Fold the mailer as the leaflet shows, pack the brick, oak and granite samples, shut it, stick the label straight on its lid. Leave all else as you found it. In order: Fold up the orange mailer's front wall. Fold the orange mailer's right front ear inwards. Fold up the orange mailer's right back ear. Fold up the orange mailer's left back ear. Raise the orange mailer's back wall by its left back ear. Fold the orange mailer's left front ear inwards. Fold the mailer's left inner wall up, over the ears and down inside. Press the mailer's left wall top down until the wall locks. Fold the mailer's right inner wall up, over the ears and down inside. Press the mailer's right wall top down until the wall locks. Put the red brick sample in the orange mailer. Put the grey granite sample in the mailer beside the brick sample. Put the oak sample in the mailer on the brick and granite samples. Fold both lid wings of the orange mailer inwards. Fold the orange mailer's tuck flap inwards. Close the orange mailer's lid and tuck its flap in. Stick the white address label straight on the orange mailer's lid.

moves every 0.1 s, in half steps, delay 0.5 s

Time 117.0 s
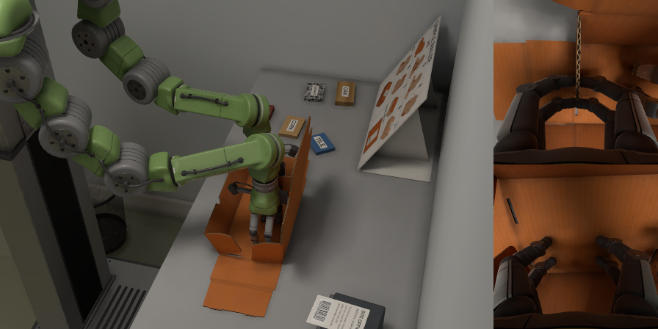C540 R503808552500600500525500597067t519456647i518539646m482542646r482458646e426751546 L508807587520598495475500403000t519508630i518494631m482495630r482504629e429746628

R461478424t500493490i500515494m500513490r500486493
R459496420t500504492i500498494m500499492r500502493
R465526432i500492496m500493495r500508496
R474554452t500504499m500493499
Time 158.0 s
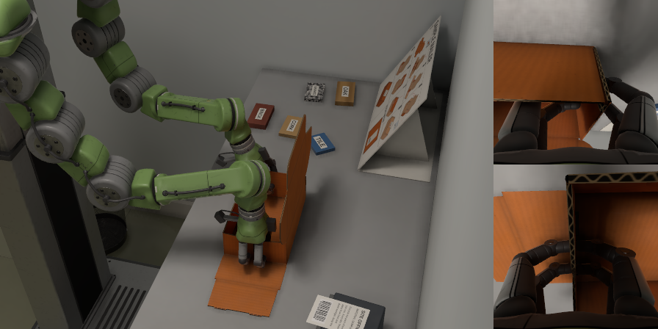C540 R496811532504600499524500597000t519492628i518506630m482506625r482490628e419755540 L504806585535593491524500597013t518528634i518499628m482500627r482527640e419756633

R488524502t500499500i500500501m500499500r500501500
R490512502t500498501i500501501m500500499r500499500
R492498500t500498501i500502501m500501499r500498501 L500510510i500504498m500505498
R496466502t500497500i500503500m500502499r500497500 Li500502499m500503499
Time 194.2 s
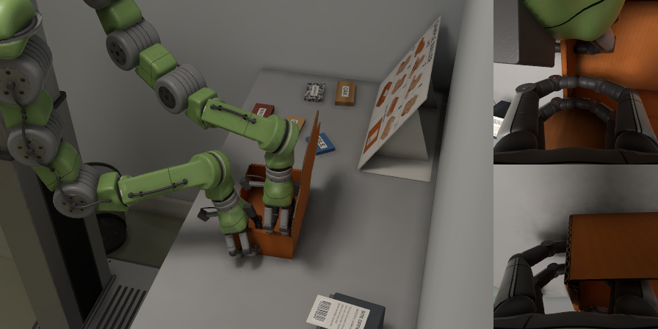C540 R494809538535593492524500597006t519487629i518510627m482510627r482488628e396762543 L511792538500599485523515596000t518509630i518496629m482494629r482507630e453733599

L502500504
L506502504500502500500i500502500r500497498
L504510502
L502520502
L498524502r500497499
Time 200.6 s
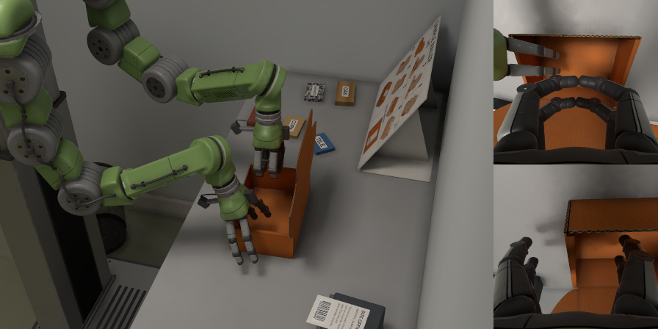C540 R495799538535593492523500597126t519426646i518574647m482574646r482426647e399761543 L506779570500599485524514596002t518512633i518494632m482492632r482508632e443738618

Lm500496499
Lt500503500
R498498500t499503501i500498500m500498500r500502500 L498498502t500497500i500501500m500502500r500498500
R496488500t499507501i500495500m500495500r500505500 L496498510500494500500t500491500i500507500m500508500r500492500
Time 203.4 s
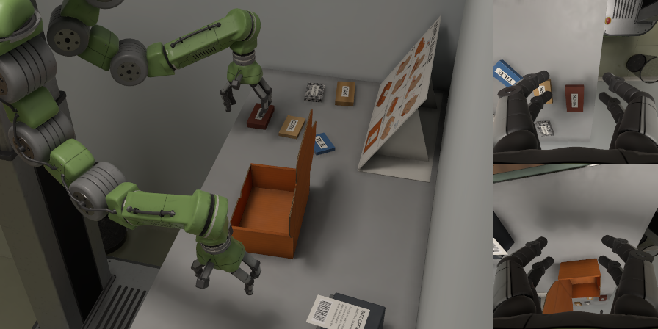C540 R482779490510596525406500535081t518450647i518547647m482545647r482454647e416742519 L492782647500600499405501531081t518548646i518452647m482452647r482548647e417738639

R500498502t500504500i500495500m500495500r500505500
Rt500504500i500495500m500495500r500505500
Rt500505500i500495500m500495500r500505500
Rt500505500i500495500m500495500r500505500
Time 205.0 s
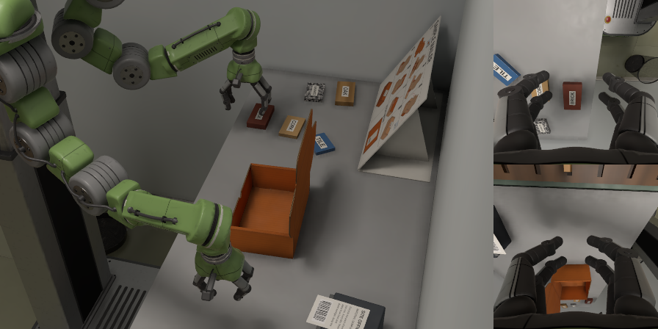C540 R481779484506597525403500523034t518474647i518524647m482522647r482477647e418734515 L491782649500600500404500529081t518548646i518452647m482452647r482548647e418741639

Rt500506500i500494500m500495500r500506500 B504538500
Rt500506500i500494500m500495500r500506500 B505546500
Rt500506500i500494500m500495500r500506500 B504546500
Rt500506500i500494500m500494500r500506500 B503537500
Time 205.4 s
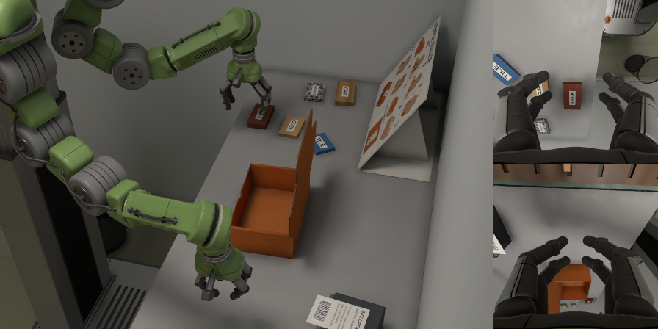C540 R481779485506597525403500523020t518482647i518518647m482517647r482483647e418734516 L491782649500600500404500529081t518548646i518452647m482452647r482548647e418741639

Rt500506500i500494500m500494500r500506500 B502523500
Rt500503499i500496499m500496499r500504499
Rt500514493i500481490m500481490r500519490
Rt500510495i500486493m500486493r500514493
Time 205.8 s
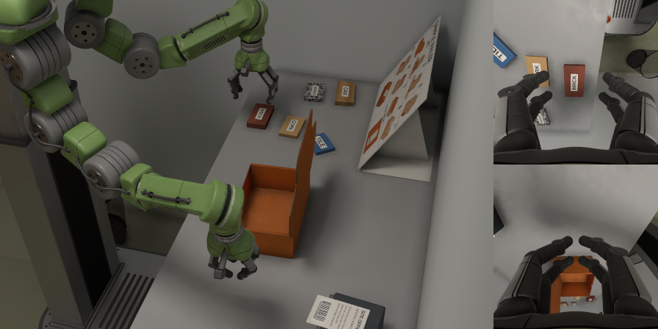C540 R488779500506597525403500523006t518489647i518512647m482511647r482490647e424734529 L498783665500600500404500529081t518548646i518452647m482452647r482548647e424741652

Rt500505498i500494497m500494497r500507497
Ri500494498m500494498r500506498
Rt500503498i500494498m500495498
Ri500494498r500506498
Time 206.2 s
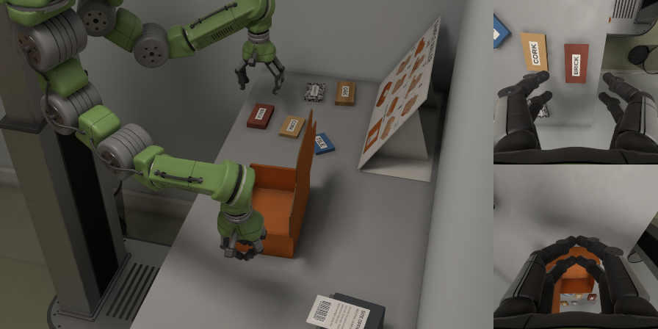C540 R491778509506597525403500523000t518494647i518507647m482507647r482494647e428734539 L501783673500600499404500529081t518548646i518452647m482452647r482548647e427741663

hold
Rr500505497
hold
Ri500495497 L498502500
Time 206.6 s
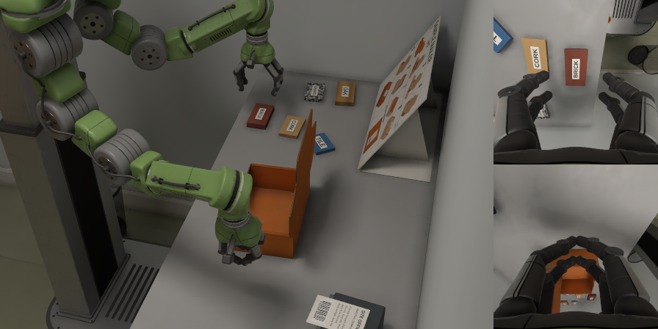C540 R491779508506597525403500523000t518495647i518507647m482507647r482494647e428734539 L501783672500600500404500529081t518548646i518452647m482452647r482548647e427741662

Ri500495498 L498514502
Rm500495498 L498528504
Rt500503498 L498546502
Ri500495498r500505498 L498562500500502500500
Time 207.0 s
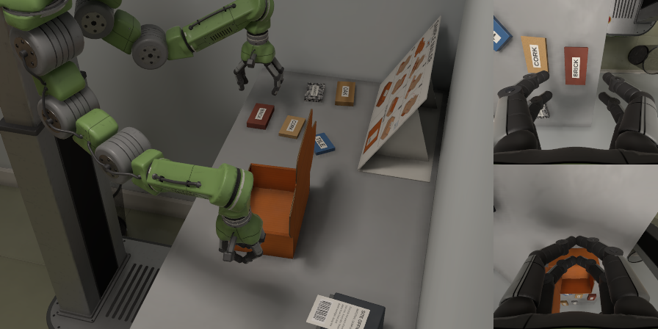C540 R490779508506597525403500523000t518494646i518507647m482507647r482494647e428734539 L501782672500600500404500529081t518548646i518452647m482452647r482548647e427741662

Rm500496498 L498570498
Ri500496498 L498568500
L498562500
L498550502t500495500i500504500m500504500r500496500
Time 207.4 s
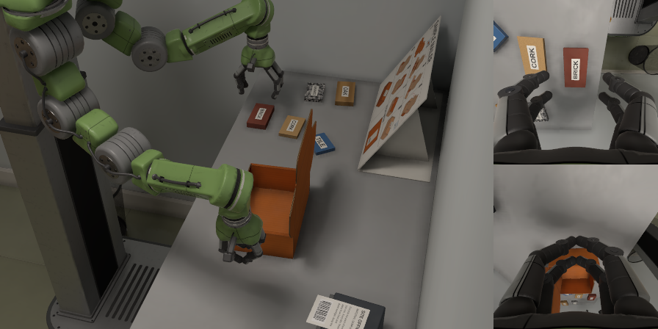C540 R490779508506597525403500523000t518495646i518507647m482506647r482494647e428734539 L501787672500600500404500529081t518548646i518452647m482452647r482548647e427743662

Rt500503499m500496498r500504498 L498534502t500490500i500510500m500509500r500491500
L498520500t500488500i500512500m500511500r500489500
Lt500489500i500512500m500512500r500488500
Li500507500m500507500r500493500
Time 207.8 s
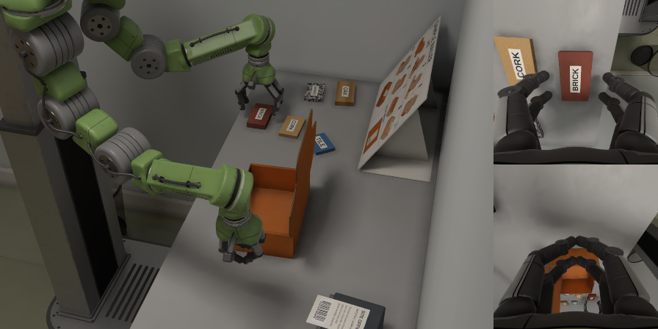C540 R490779508506597525403500523000t518494646i518507646m482507647r482494647e428734539 L501802672499600500405499530081t518548646i518452647m482452647r482548647e425749662

Lt500493499i500512498m500512498r500489498
Lt500480495i500530491m500530491r500471491
Lt500467487i500547479m500547479r500454479
Lt500463485i500551475m500550475r500450475
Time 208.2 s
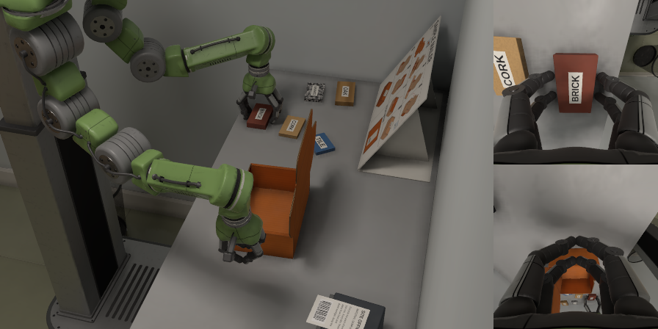C540 R490779508506597525403500523000t518494646i518507646m482507646r482494646e428734539 L501809672500600500405500530061t518538646i518461647m482461647r482539647e425751662

Ri500497498 L498492502i500550476r500450476
Rt500502498 L498478502t500465486r500451477
L498458500
L498430500
L498410498500502500500
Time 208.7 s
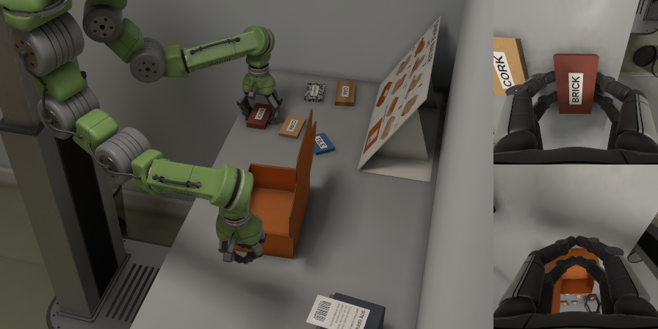C540 R491779508506597525403500523000t518494646i518507646m482507646r482494646e428734539 L500809672500600500405500530051t518533646i518466646m482466646r482534646e424751662

Rm500497498 L500400492500504500500
L500412472500510500500
L500444438500522502500
Rr500503498 L501474412500532502500
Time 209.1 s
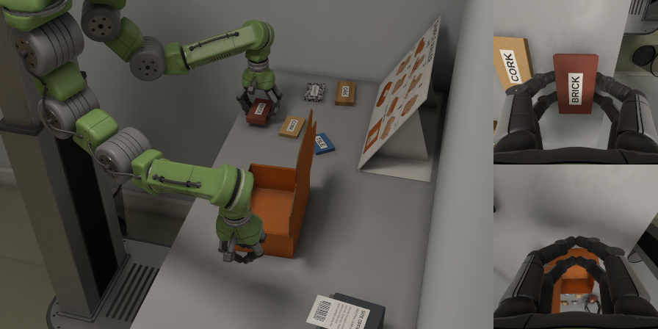C540 R491779508506597525403500523000t518494645i518507646m482507646r482494646e428734539 L500802672500600500405500530051t518533646i518466646m482466646r482533646e424750662

L501490400500538500500
L501496396500538500500
L501498396498538502500
L501500396498538502500
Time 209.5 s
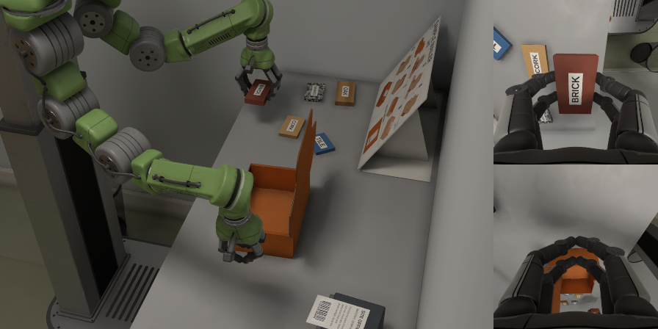C540 R490779508506597525403500523000t518494645i518507646m482507646r482494646e428734539 L501784667501600500406501535051t518533646i518466646m482466646r482533646e426742662

L499500396498538500500
L499498396498540500500
L501498396498540500500
L501498396498538500500e536504462
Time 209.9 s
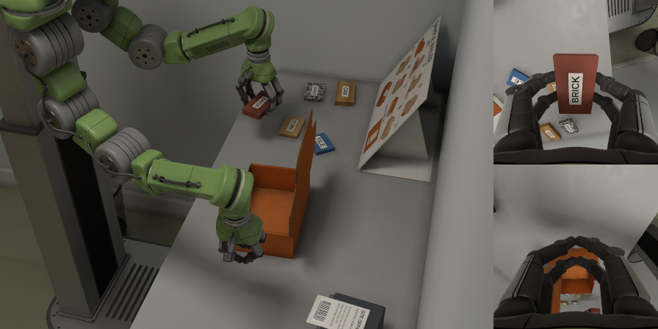C540 R491779508506597525403500523000t518494645i518507646m482507646r482494646e428734539 L501782646500600501419499559051t518533646i518466646m482466646r482533646e427740660

L501498396498538500500
L501496396498538500500
L501496398498538500500
L499498398496538500500
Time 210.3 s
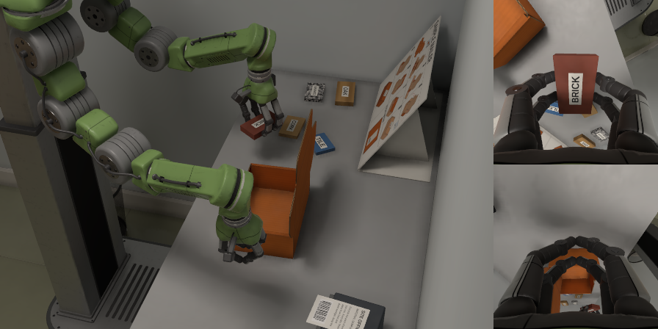C540 R490779508506597525403500523000t518494645i518507646m482507646r482494646e428734539 L501782624500600501439499580051t518533646i518466646m482466646r482533646e433739656

L499496398496538498500
L501496396498538498500
L501498396498540500500
L501496398498540500500
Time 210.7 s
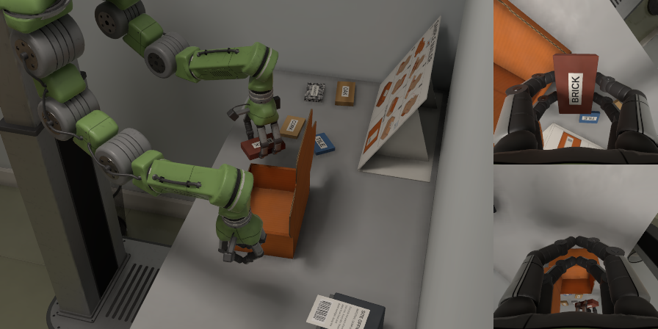C540 R491779508506597525403500523000t518494645i518507646m482507646r482494646e428735539 L502782601500600502464498593051t518533646i518466646m482466646r482533646e441739647

L501496398498538498500
L501510406496534498500
L501540430496526498500
L500568456498518498500
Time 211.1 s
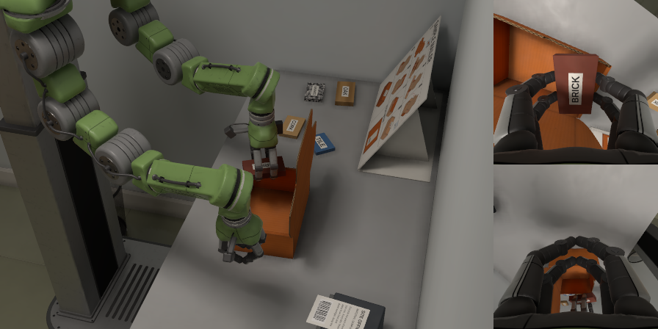C540 R490779508506597525403500523000t518494645i518507646m482507646r482494646e428735539 L502782579500600501491499600051t518533646i518466646m482466646r482533646e448736634

L498580482
L500578498
L500566504
L500548504
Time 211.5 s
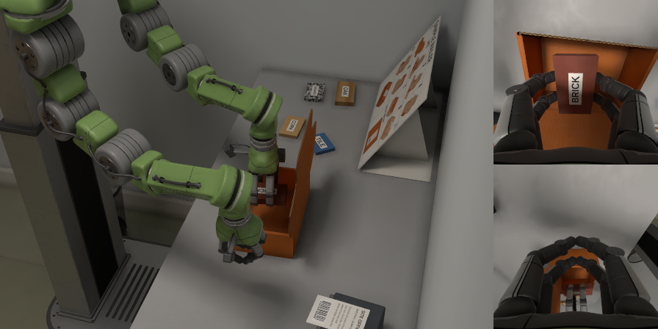C540 R490779507506597525403500523000t518494645i518507646m482507646r482494646e427735539 L502785558499600501518499598051t518533646i518466646m482466646r482533646e454731619

Rt500503499 L500530504
L498518504498500500500
hold
hold
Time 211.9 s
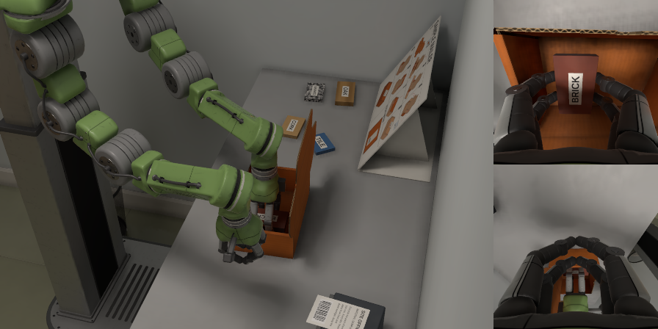C540 R490779508506597525403500523000t518494645i518507646m482507646r482494646e427735539 L502802554500600502523499597051t518533646i518466646m482466646r482533646e456734615

hold
hold
hold
L500498504
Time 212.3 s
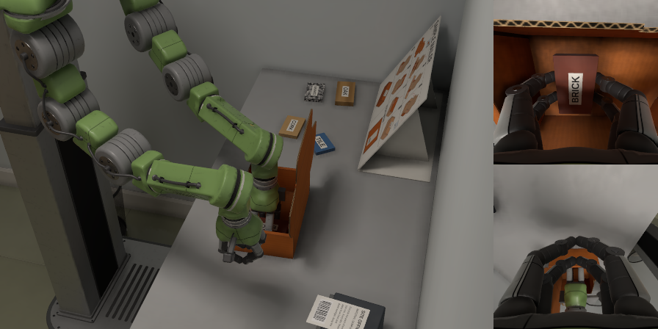C540 R490779507506597525403500523000t518494645i518507646m482507646r482494646e427735539 L502808554500600501523500597051t518533646i518466646m482466646r482533646e456735615

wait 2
Lt500470489i500545482m500544482r500457483
Lt500487497i500520496m500520496r500481496
Lt500501500i500500501m500500501r500500501
Lt500501500i500499500m500499500r500501500
Lt500501500i500499500m500499500r500501500
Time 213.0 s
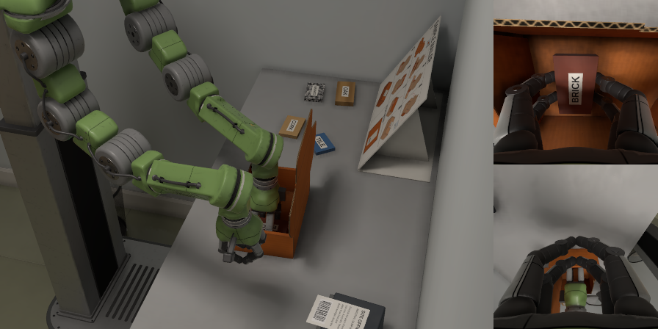C540 R490779508506597525403500523000t518494645i518507646m482507646r482494646e427735539 L503808554500600500523500597052t518533646i518466646m482466646r482534646e456736615

Lt500501500i500499500m500499500r500501500
Lt500504500i500496500m500496500r500504500
Lt500508501i500493500m500493500r500507500
Lt500506501m500492500
Rt500502499 Lt500503500i500496500m500493500
Li500499500m500495500r500501500
hold
L498498502
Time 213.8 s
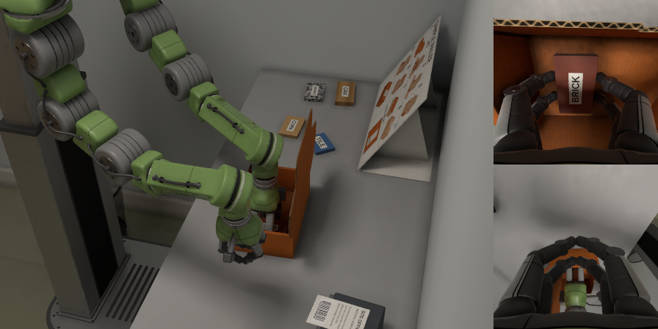C540 R490779508506597525403500523000t518494645i518507646m482507646r482494646e428735539 L503808554500600500523500597063t518539646i518460647m482461647r482539647e456736615

L498496502
L498492502
L498482502m500499499
Rr500504499 L498468502m500500499
L498440502m500501499
Re502498498 L500414504t500502500i500498500m500499500r500502500e502484498
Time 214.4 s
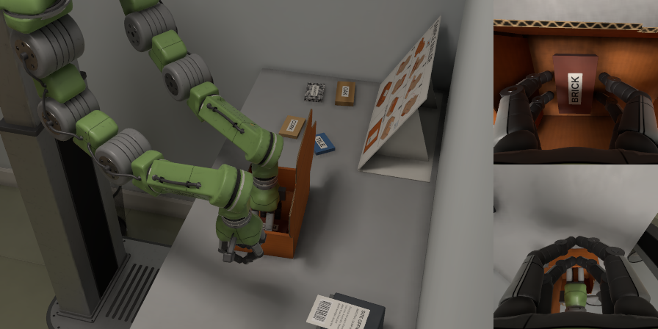C540 R490779508506597525403500523000t518494645i518507646m482507646r482494646e428735539 L503808554500600500523500597070t518542646i518457647m482455647r482543647e456736615

L504406518500496500500t500505500i500496500m500498500r500504500e504484506
L508410540500490500500m500498501r500504500e504486516
L513438570502482502500
L521472594502474502500
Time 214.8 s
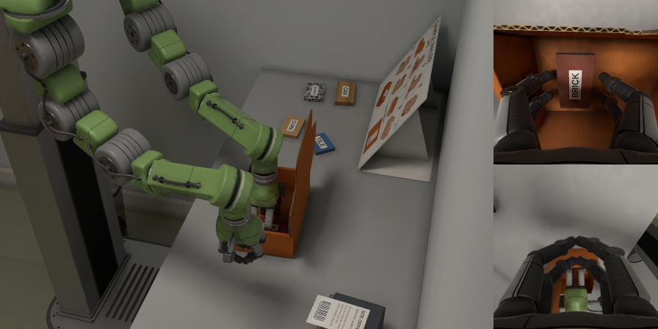C540 R490779508506597525403500523000t518494645i518507646m482507646r482494646e427735539 L502803554500600500523500597070t518542646i518457647m482455646r482543647e456735616

L525494606502470502500
L525498610502470500500
L525498610502470500500
L525500610502470502500
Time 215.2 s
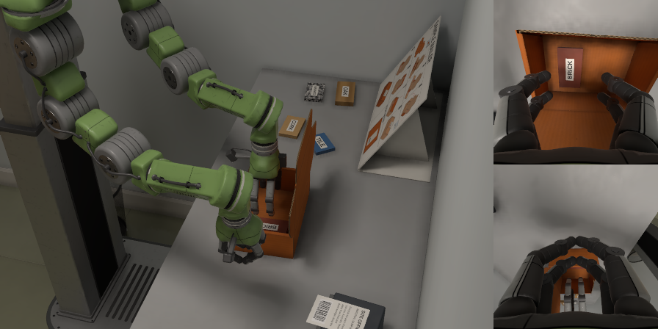C540 R490779507506597525403500523000t518494645i518507646m482507646r482494646e427734539 L504784559501600499518501598077t518547646i518454647m482453646r482546647e455733618

L525500610502468502500
L523500608502468500500
L523500608502470500500
L525500610502470500500
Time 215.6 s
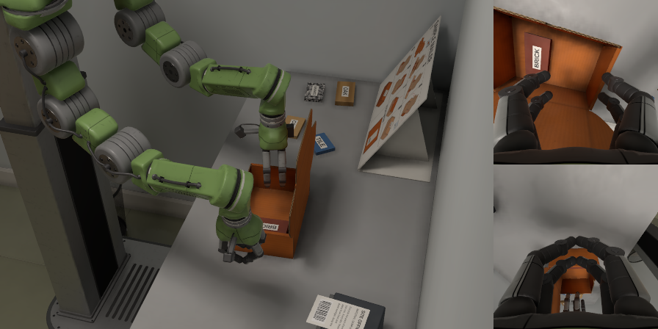C540 R491779508506597525403500523000t518494645i518507646m482507646r482494646e427734539 L509782581501600500497500600078t518547646i518453647m482453647r482546647e453736631

L525500608500470500500e500510536
Rt500503499 L525500606500468500500
L527500606502466500500
L529498606502466500500
